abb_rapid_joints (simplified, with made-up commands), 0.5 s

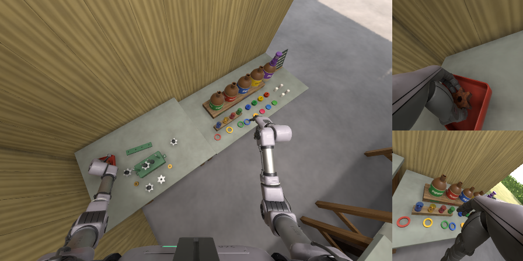R joints 5 15 100 13 -68 3, 514 -351 219, 0 0 -100, 100 0 0, 96, tips 15 -12 123, 26 105 124, 5 106 125, -16 106 122, -40 102 103. L joints -1 28 49 -13 -38 85, 329 630 21, 0 0 -100, -31 -95 0, 43, tips 14 -19 124, 23 -75 125, 5 -78 126, -13 -70 122, -33 -70 110. Torso joints 706. Base. Camera 216 0 954, 36 0 -93, 0 -100 0
T_ROB_R: MoveAbsJ [5.4,14.6,100.1,13.4,-68.1,2.7], v10, fine, tool0;
T_ROB_R: g_MoveTo 96.0;
T_ROB_R: Set_thumb [15.0,-12.0,123.1];
T_ROB_R: Set_index [25.9,105.4,124.4];
T_ROB_R: Set_middle [5.0,106.3,125.3];
T_ROB_R: Set_ring [-16.1,106.2,121.7];
T_ROB_R: Set_little [-39.7,102.0,103.2];
T_ROB_L: MoveAbsJ [-1.3,27.6,49.0,-12.9,-37.8,84.7], v10, fine, tool0;
T_ROB_L: g_MoveTo 42.8;
T_ROB_L: Set_thumb [14.4,-18.9,124.3];
T_ROB_L: Set_index [23.0,-75.2,125.4];
T_ROB_L: Set_middle [5.0,-78.3,125.9];
T_ROB_L: Set_ring [-12.8,-69.6,122.1];
T_ROB_L: Set_little [-33.0,-70.4,109.8];
Set_torso [706.4];
Set_base [0.0,0.0,0.0];

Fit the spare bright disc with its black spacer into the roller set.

T_ROB_L: MoveAbsJ [-7.6,30.4,64.8,-7.7,-47.2,82.1], v150, fine, tool0;
T_ROB_L: g_MoveTo 70.4;
T_ROB_L: Set_thumb [15.4,-4.2,124.4];
T_ROB_L: Set_index [24.6,-90.4,125.5];
T_ROB_L: Set_middle [5.0,-92.3,124.9];
T_ROB_L: Set_ring [-14.5,-89.1,122.2];
T_ROB_L: Set_little [-36.7,-85.8,109.9];
Set_base [0.0,-0.3,0.0];
